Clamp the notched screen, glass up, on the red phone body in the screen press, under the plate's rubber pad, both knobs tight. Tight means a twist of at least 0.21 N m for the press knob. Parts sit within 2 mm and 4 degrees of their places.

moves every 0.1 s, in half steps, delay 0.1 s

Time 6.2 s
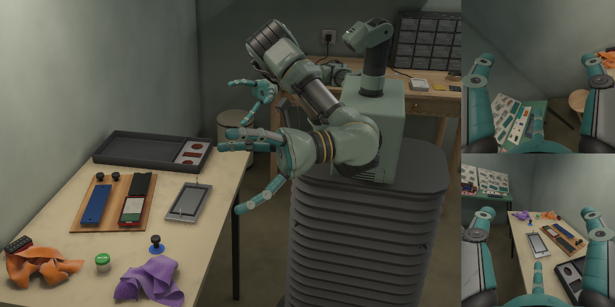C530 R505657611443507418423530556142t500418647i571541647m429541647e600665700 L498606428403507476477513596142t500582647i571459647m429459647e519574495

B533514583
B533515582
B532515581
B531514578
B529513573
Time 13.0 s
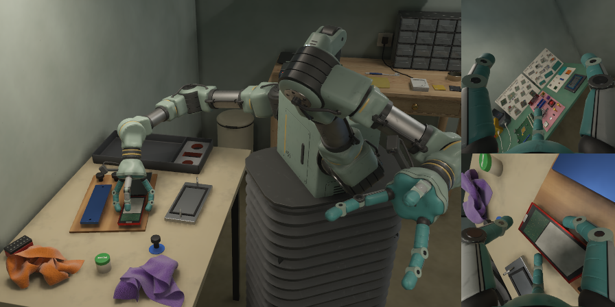C530 R416716549501580439499561580090t500447647i546526646m454527647e461663638 L550607382431507428429513569142t500582647i571459647m429459647e532573449

Rt500512500i498499500m510494500
R502496501502500501500t500499500i497499500m503499500
Rt500500499i492497499m507497499
Rt500501499i489495499m508497499
Rt500503499m508497498
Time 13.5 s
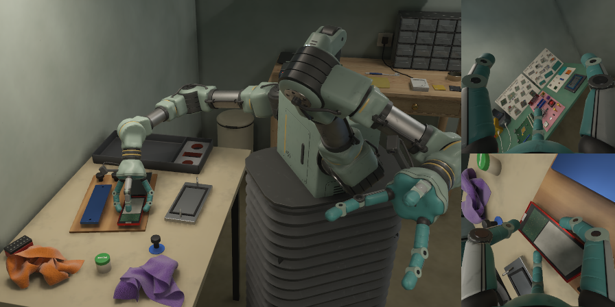C530 R416716549501580441499560580073t500458646i541522647m460521647e461663638 L550607382431507428429513569142t500582647i571459647m429459647e532573449

hold
R502488501
R502480501
R504464501
R509450503
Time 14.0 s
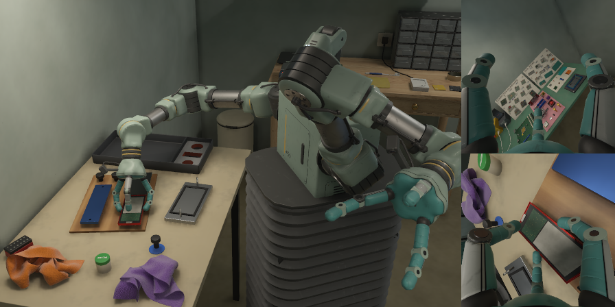C530 R416715549501580441499559580071t500460646i541520647m460520646e461662638 L550607382431507428429513569142t500582647i571459647m429459647e532573449

R526436509498504499500
R546428514494506500500
R576428524492512499500
R600436535490516499500
R619456541488518498500
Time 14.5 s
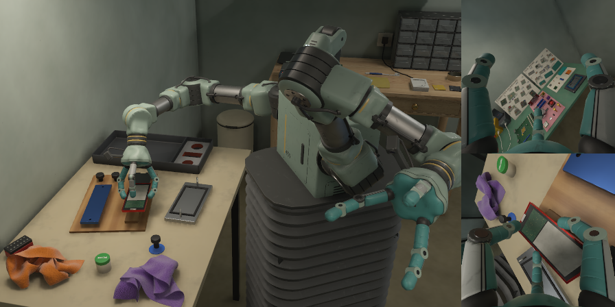C530 R423703551499579439501561579071t500460646i541520647m460520646e464657645 L549607382431507428429513569142t500582647i571459647m429459647e533573449

R628476545485520499500
R630498545485520499500
R627516542485520499500
R610534536488516498500
R588548526492512499500
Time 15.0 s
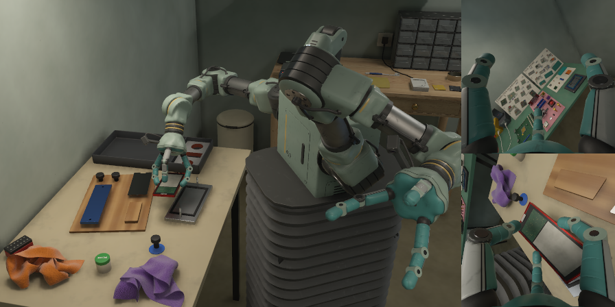C530 R448699560489573432513568572071t500460646i541520647m460520646e483655664 L550606382431507428429513569142t500582647i571459647m429459647e532573449

R555550517494508500500
R531548509
R511534504
R506522500
hold
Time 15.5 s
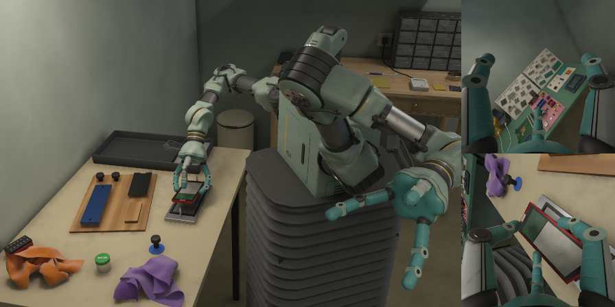C530 R460709564485570430517572568071t500460646i540520647m460520646e492657671 L550607382431507428429513569142t500582647i571459647m429459647e532574449

hold
R502498501
hold
hold
hold
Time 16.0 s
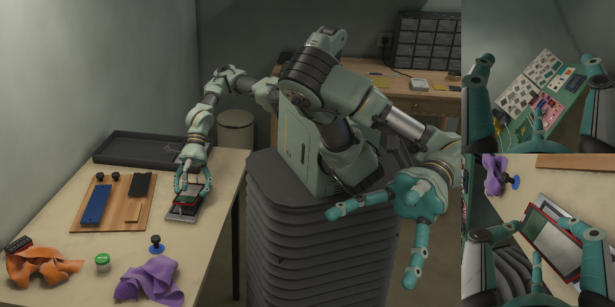C530 R460710564485570430517572568071t500460646i540520647m460520646e492657670 L550607382431507428429513569142t500582647i571459647m429459647e532574449

hold
hold
hold
hold
R501502503497502501500
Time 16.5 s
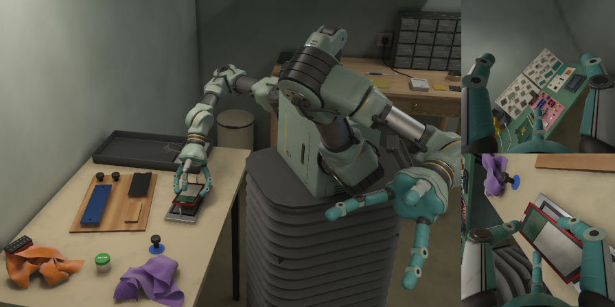C530 R460710564485570430517572568071t500460646i540520647m460520646e492657670 L550607382431507428429513569142t500582647i571459647m429459647e532574449

R502506507
R501512509497502501500
R502512505
R501510503
R502510501
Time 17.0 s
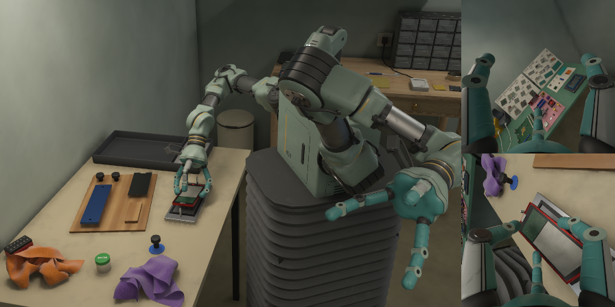C530 R460712565484569429517573566071t500460646i540520647m460520646e493657671 L550607382431507428429513569142t500582647i571459647m429459647e532574449

hold
R502504501499500502500
R499502502
R499500504501500503500
R499500504503500503500
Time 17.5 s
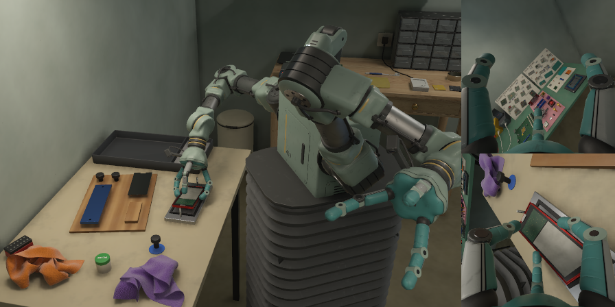C530 R459714565484568429517573566071t500460646i540520647m460520646e493658671 L550607382431507428429513569142t500582647i571459647m429459647e532574449

R501498503
Rm509498499
R504498499502500501500
R504498501t500496500i495500499m505501500
R504498501500500500500t500489501i503504500m498505501
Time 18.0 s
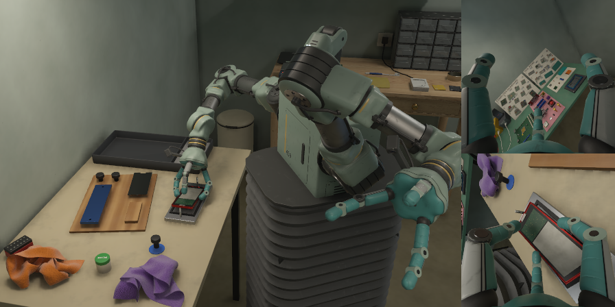C530 R459714566483569430516572567071t500460646i540520647m460520646e493658671 L550607382431507428429513569142t500582647i571459647m429459647e532574449

R502496501t500485501i507507500m493507500
R502494501i508507500m492507500
R502492501
Ri503502500
R503494499m499501500
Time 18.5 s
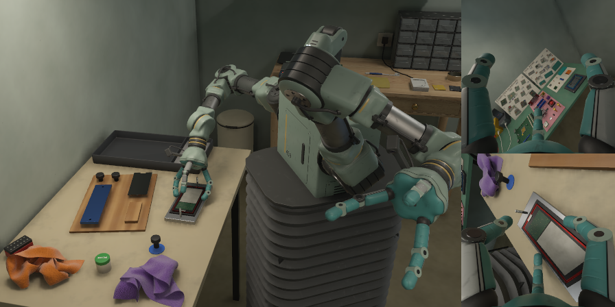C530 R459714566483569430516572567094t500445647i548528647m452528647e494658671 L550607382431507428429513569142t500582647i571459647m429459647e532574449

hold
hold
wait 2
R502482501
R499464502t500504500i497498500m503498500
R489438507t500503500
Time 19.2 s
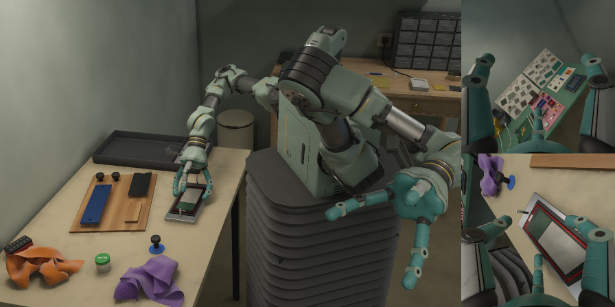C530 R459713566483569430516572567096t500445647i548528647m451528647e494658671 L550607382431507428429513569142t500582647i571459647m429459647e532574449

R471422515504496501500t500506500i492495500m508495500
R438418532508490501500t500499500i499500500m501499500
R405428548513484500500t500504500i494497500m506497500
R382448561513480498500t500499500i502501500m499501500e461486478
R369470567513476498500e449492470
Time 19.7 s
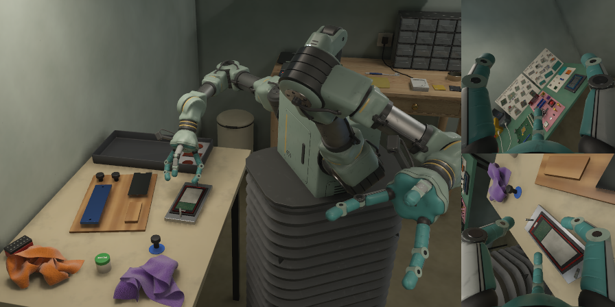C530 R450699571485572432513569571085t500449647i543525647m456525647e493653672 L550607382431507428429513569142t500582647i571459647m429459647e532574449

R366496568513476498500
R371520565513476498500
R391542557513480498500
R415558544511484499500m499500500
R445562530
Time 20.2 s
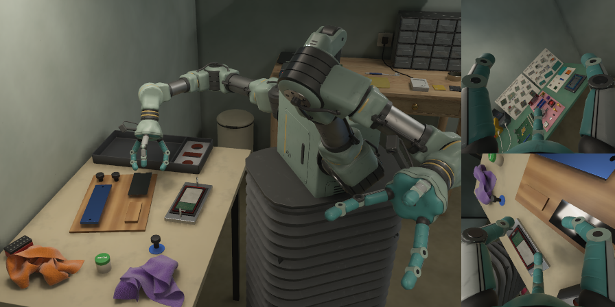C530 R423699584498578438502562578087t500448647i545526647m456526647e481653663 L549607382431507428429513569142t500582647i571459647m429459647e532574449

R471558515504496501500
R491542507
R499524502
R502510501
hold
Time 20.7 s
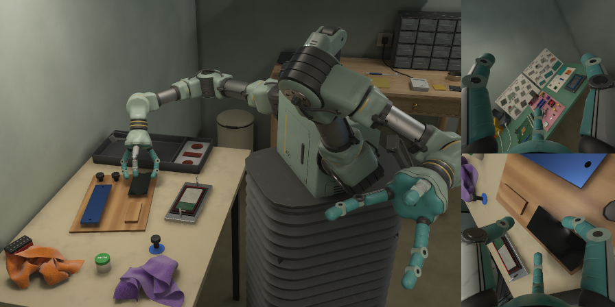C530 R416711588501580440499560580087t500448647i545526647m455526647e476657659 L550606382431507428429513569142t500582647i571459647m429459647e532573449

hold
hold
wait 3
R502502501
R500510500500498500500
R500518500
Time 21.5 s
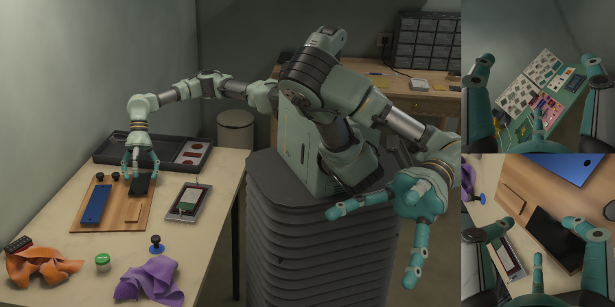C530 R416712588501580440499560580087t500448647i545526647m455526647e476657659 L550606382431507428429513569142t500582647i571459647m429459647e532573449

R502524501
R502524501
R503520499
R503512499
Rt500504500i497498500m504498500
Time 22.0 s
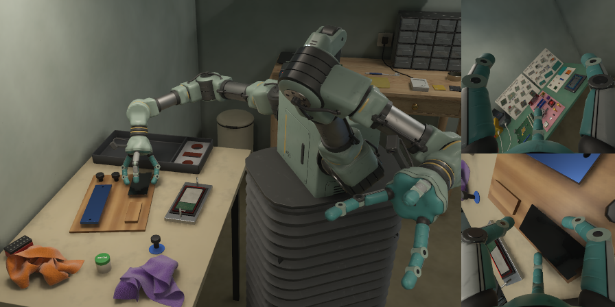C530 R416717589501580440498560580087t500448647i545526647m455526647e476659658 L549606382431507428429513569142t500582647i571459647m429459647e532573449

Rt500512500i490494500m510494500
R503498499502500501500t500512500m510494500
Rt500503500i497499500m502499500
Rt500501499i495498499m505498499
Rt500502499i493497498m507497498
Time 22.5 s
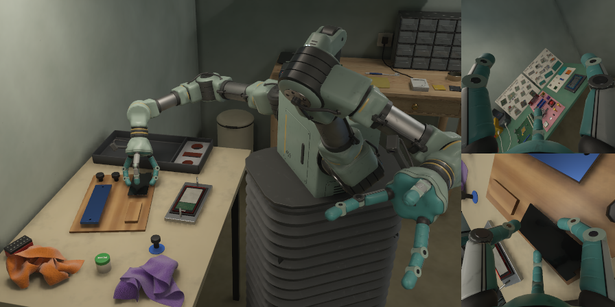C530 R416717588501580440498560580072t500458647i539522647m461522647e476660658 L549606382431507428429513569142t500582647i571459647m429459647e532573449

Rt500506499i491496498m510495498
hold
Rm509497499
hold
hold
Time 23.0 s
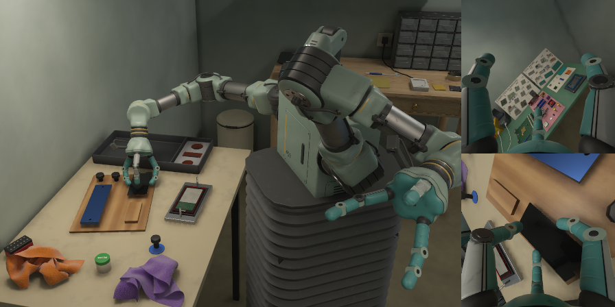C530 R416717588501580441498559580065t500463646i539520646m462519646e476660658 L550606382431507428429513569142t500582647i571459647m429459647e532573449

R502488501
R503478499500502500500
R499460496500510500500
R498446493500520500500
R496440486498540499500
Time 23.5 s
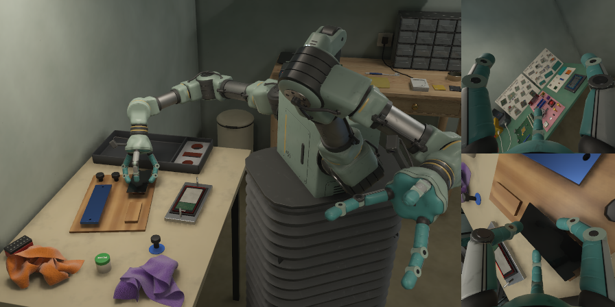C530 R415714588500580441500559580065t500463646i539520646m462518646e476659658 L549606382431507428429513569142t500582647i571459647m429459647e532573449

R496444482498556499500
R496454475497570501500
R497460473497576503500
R502468471495578502500
R505472472495580502500
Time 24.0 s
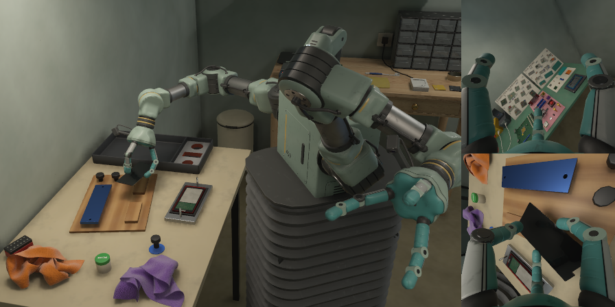C530 R413704584474580446534560572065t500463646i539520646m462518646e481655663 L550606382431507428429513569142t500582647i571459647m429459647e532573449

R510478472495580502500
R514480473495584502500
R516482472495588502500
R515484476496576505500
R512486483496560505500
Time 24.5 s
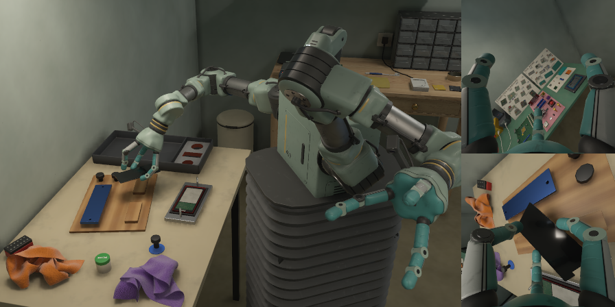C530 R415700579446578468568562539065t500464646i539520646m462518646e479655661 L550606382431507428429513569142t500582647i571459647m429459647e532574449

R512490489499544504500
R511492491499536502500
R512494489499534502500e464486464
R513496488499534502500e460452463
R515494488499534502500e456414455 Le494504498
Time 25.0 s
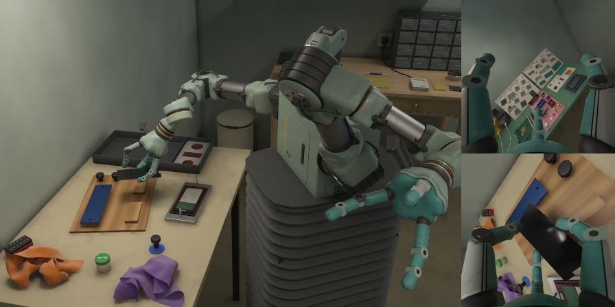C530 R417699577437576486575565515065t500464646i539520646m462518646e471656654 L550607382431507428429513569142t500582647i571459647m429459647e532574449

R516494491499534502500e458394450
R517494495502534501500e460396439
R516496497502534501500e464414439
R517496495502534501500e465434435
R522496493499544502500e462446421
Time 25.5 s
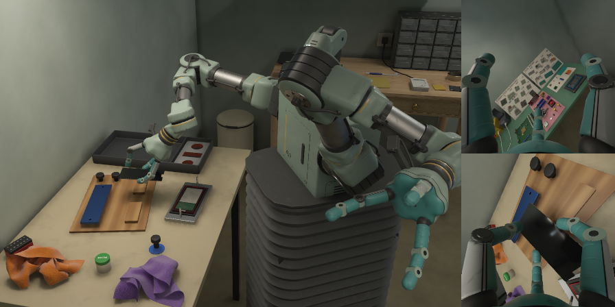C530 R420698575434575502575566496065t500464646i539520646m462518646e463637643 L550607382431507428429513569142t500582647i571459647m429459647e532573449

R532496486499562502500e451454390
R545496482501582504500e446452352
R554498479503592503500e451456337
R562498481502596505500e465462340
R567502483503596503500e476478362
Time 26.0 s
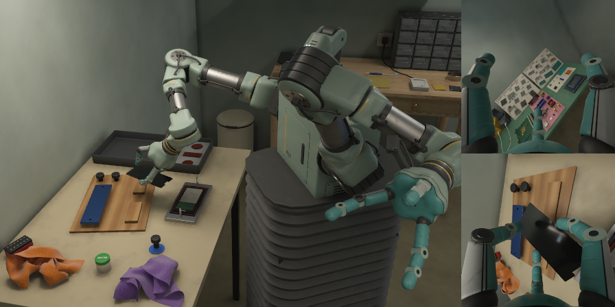C530 R427698573442574535563567460065t500464646i539520646m462518646e454626620 L549607382431507428429513569142t500582647i571459647m429459647e532574449

R572504487503596503500e483496384
R575508490503596503500e488510407
R581512492503594503500e489530428
R584516495504594501500e490538450
R585520498504590501500e490546473
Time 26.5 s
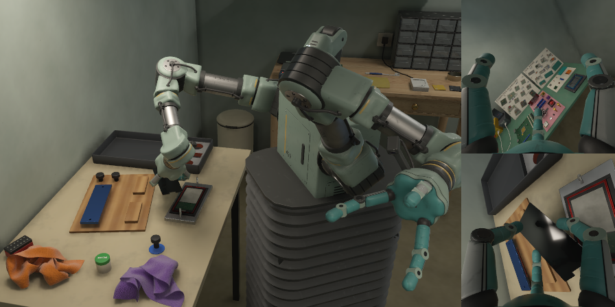C530 R444700571477571566521570432065t500464646i539520646m462518646e450625596 L550607382431507428429513569142t500582647i571459647m429459647e532573449

R580524500504582501500
R567532502503566499500
R548536502502546501500
R529538502500526500500
R516530503500512500500
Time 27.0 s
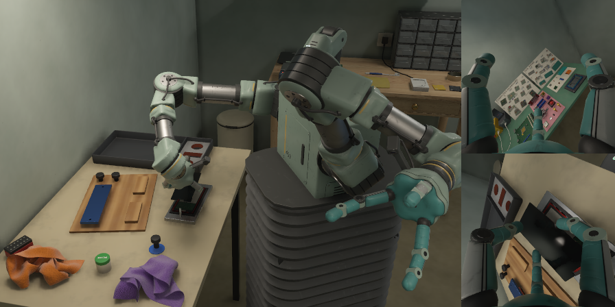C530 R459706571512570571485572432065t500464646i539520646m462518646e448636594 L550607382431507428429513569142t500582647i571459647m429459647e532574449

R506518502
hold
hold
R501500503
hold
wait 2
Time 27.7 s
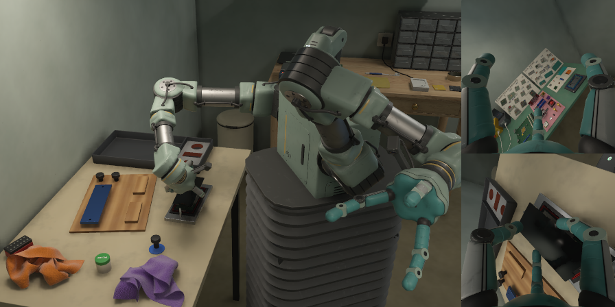C530 R460710571514570570483572432065t500464646i539520646m462518646e447641594 L550607382431507428429513569142t500582647i571459647m429459647e532574449

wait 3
R501498503
hold
hold
R500504500501500498500
R499510497501498496500
R499514497
R501514498
R502512501
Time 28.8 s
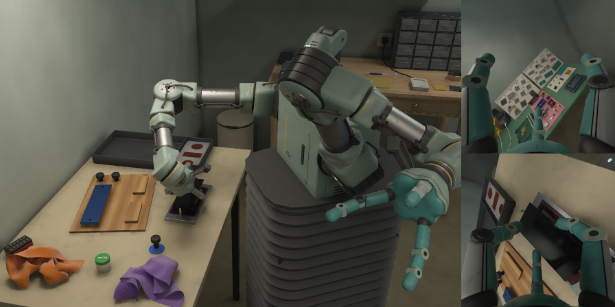C530 R460712571515569571484572433065t500464646i539520646m462518646e447642593 L550607382431507428429513569142t500582647i571459647m429459647e532574449

R502510501
R502506501
R502504501498500499500
R504502499
R504502499497502497500
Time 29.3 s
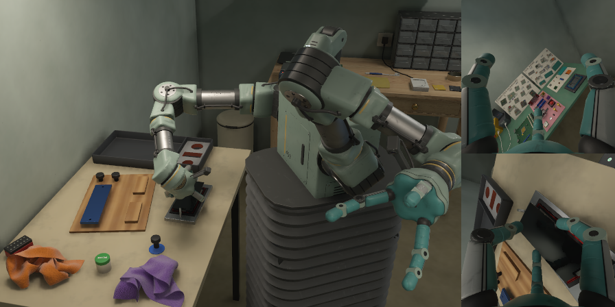C530 R460714570515569571485572432065t500464646i539520646m462518646e447644593 L550607382431507428429513569142t500582647i571459647m429459647e532574449

hold
R502500501
R502500501496500499500
R499500502496500501500t500499500m508499499
Rt500496501i495500500m504501500
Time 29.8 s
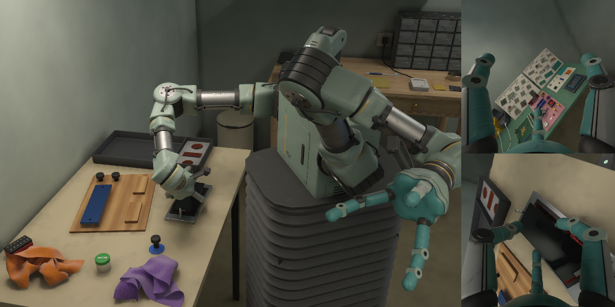C530 R460715570516570569485571431065t500463646i539520646m462518646e447645593 L550607382431507428429513569142t500582647i571459647m429459647e532574449

R499498502500500500500t500488501i502504500m497505500
Rt500485501i507507500m492508500
R502496501t500487500i508507500m492507500
R502494501t500493500m492506500
R501494503i505503500m494505500
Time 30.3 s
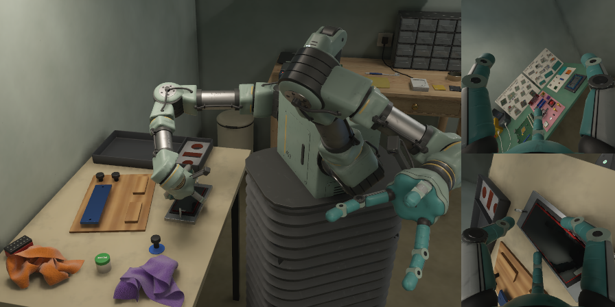C530 R460714570517570569485571431087t500448647i544525647m455525647e447645594 L550607382431507428429513569142t500582647i571459647m429459647e532574449

R501494503i501501500m499501500
hold
hold
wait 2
R501482503
R499464502498498499500t500504500i496498500m504498500
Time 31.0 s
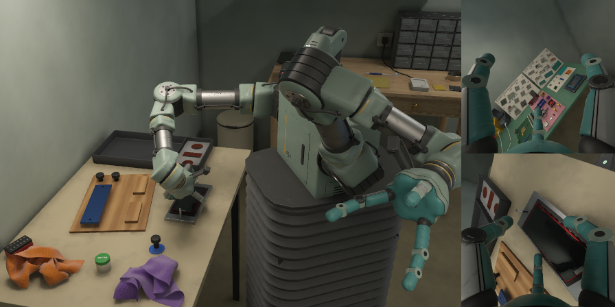C530 R460714570517570569485571431092t500446647i547527647m453527647e447644594 L550607382431507428429513569142t500582647i571459647m429459647e532574449

R489442501489488490500t500505500i496497500
R475432500478474478500i496497500m504498500
R454434497464454464500t500504500i496497500m504497500
R438444495454436456500i496498500m504497500
R430456495447424452500i498499500m502498500
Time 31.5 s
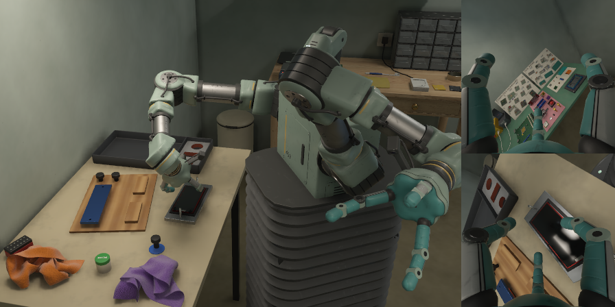C530 R456704569516576563502564423082t500451647i543524647m457525647e448635598 L550607382431507428429513569142t500582647i571459647m429459647e532574449

R425466495444418453500t500503500i496498500m504498500
R425474495444414459500t500501500i499500500m501500500
R425480495444410466500
R425484495444408472500i501501500m499501500
R426486493447406477500
